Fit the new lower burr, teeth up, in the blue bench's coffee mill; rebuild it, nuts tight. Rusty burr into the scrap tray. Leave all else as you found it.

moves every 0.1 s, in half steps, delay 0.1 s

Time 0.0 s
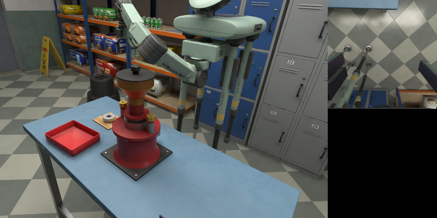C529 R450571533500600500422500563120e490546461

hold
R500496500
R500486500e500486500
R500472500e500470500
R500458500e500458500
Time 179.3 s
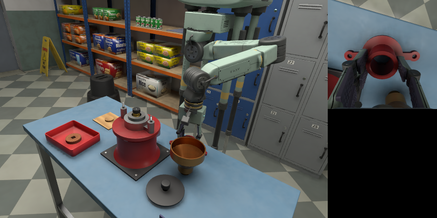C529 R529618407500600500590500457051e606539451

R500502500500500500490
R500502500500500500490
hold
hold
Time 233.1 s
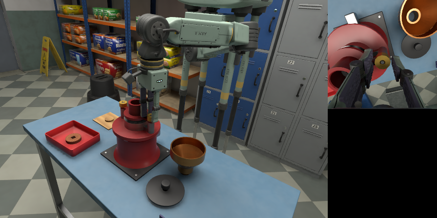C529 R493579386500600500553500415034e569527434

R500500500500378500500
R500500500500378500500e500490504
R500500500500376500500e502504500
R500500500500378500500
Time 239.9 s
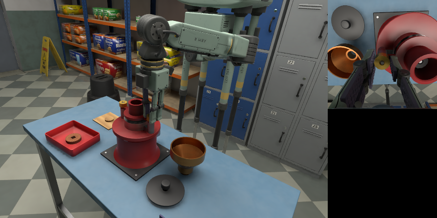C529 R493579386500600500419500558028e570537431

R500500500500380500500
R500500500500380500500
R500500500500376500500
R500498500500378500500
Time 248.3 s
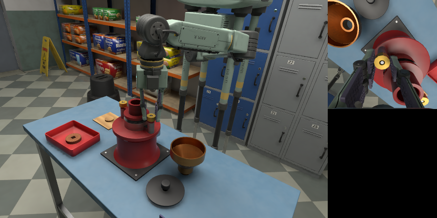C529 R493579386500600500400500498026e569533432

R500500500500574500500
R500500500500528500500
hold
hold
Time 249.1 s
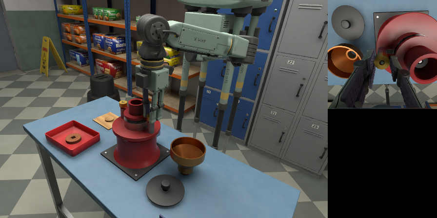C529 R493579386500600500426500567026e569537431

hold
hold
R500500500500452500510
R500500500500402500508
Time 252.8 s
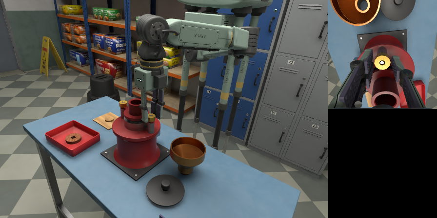C529 R493579386500600500428500431033e569531433

R500500500500614500500
R500500500500626500500
R500500500500626500500
R500500500500616500500
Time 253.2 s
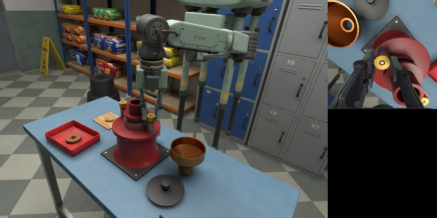C529 R493579386500600500400500498026e569534432

R500500500500574500500
R500500500500530500500
hold
hold
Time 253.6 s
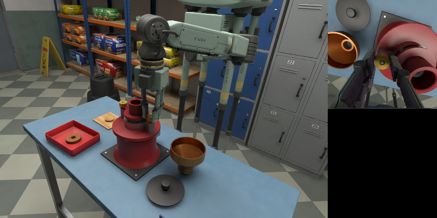C529 R493579386500600500409500542026e569536431

R500500500500546500500
R500500500500586500500
R500500500500566500500
R500500500500526500500
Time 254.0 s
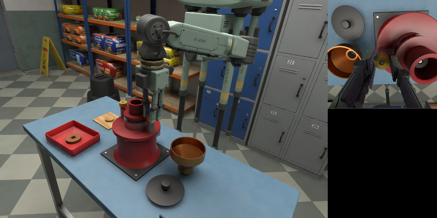C529 R493579386500600500431500572026e569537431

hold
hold
R500500500500450500510
R500500500500402500508
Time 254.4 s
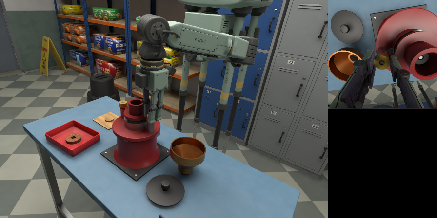C529 R493579386500600500432500573026e569538431

R500500500500378500500
R500500500500376500500
R500498500500378500500
R500498500500378500500
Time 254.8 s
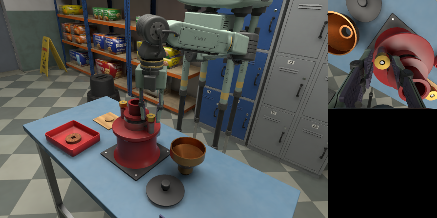C529 R493579386500600500400500496034e569535432

R500500500500376500500
R500500498500376500500
R500500500500378500500
R502500500500376500500e501472510
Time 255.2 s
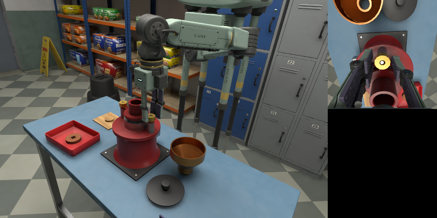C529 R493579386500600500441500419034e569531433

R500500500500380502500
R500498500500376502500
R500500500500378500500e500484506
R500500500500380500500e500500500
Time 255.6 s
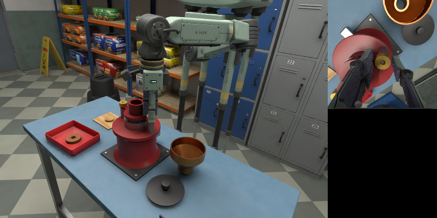C529 R493579386500600500525500403034e569526435

R500500500500380500500
R500500500500376500500e502506498
R500498500500376500500
R500500500500392500466e500496502
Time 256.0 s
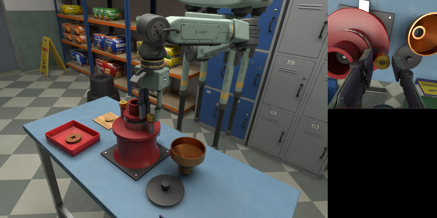C529 R493579386500600500591500457034e569525435

R500500500500476500500
R500500500500566500500
R500500500500614500500
R500500500500622500500
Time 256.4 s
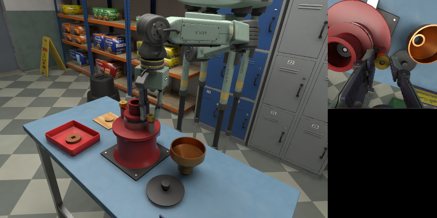C529 R493579386500600500590500456027e569526435

R500500500500622500500
R500500500500624500500
R500500500500624500500
R500500500500624500500
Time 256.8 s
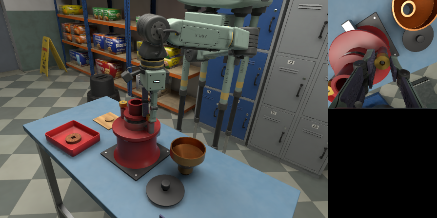C529 R493579386500600500523500403026e570531433

R500502500500624500500
R500500500500624500500
R500500500500624500500
R498500500500626500500
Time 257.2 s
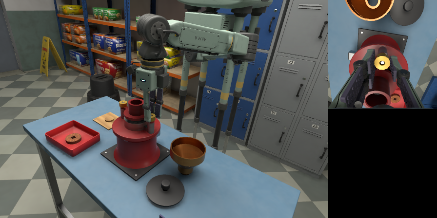C529 R493579386500600500439500421026e570535432

R498500500500624500500e502496502
R500502500500624500500e504488504
R500502500500624500500
R500502500500608500510
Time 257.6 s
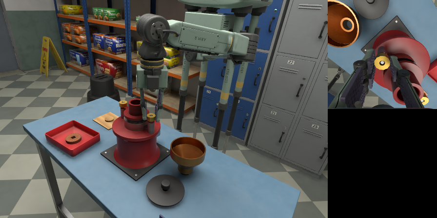C529 R493579386500600500400500499026e569535432

R500502500500524500508
R500500500500432500500
R500498500500386500500
R500500500500376500500
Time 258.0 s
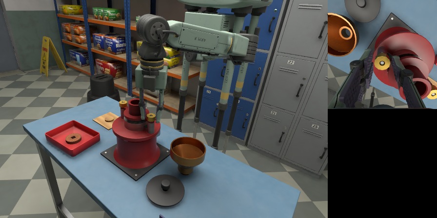C529 R493579386500600500400500497034e569536431

R500500500500378500500
R500500500500376500500
R500500500500378500500
R500500500500374500500
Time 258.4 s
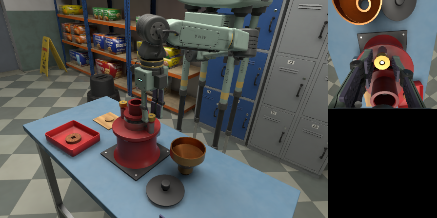C529 R493579386500600500440500420034e569532433

R502500500500378500500
R500500500500376500500
R500500500500376500500
R500498500500376500500
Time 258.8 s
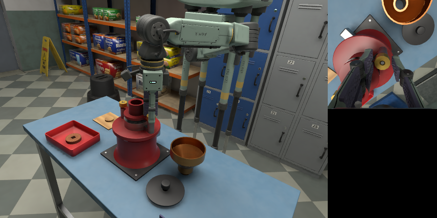C529 R493580386500600500523500403034e569528434

R500498500500374500500e502496502
R500500500500374500500
R500502500500376500500e500500500
R500500500500386500500e502502500
